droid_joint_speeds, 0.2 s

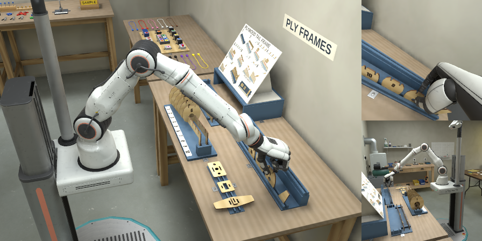R joints 25 31 99 54 19 -78, 725 -229 88, 10 -1 -99, 99 -7 10, 3, tips 21 49 177, 23 84 178, 9 62 105, -14 58 94, -30 55 85. Torso joints 549. Base. Camera 101 -1164 1051, 21 80 -56, 97 -26 0

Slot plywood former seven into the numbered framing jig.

[0.00, 0.01, -0.01, 0.02, 0.00, -0.03, 0.98, 0.000, 0.000, 0.000, 0.000, 0.000, 0.000, 0.000, 0.000, 0.000, 0.000, 0.000, 0.000, 0.000, 0.000, 0.000, 0.000, 0.000, 0.000, 0.00]
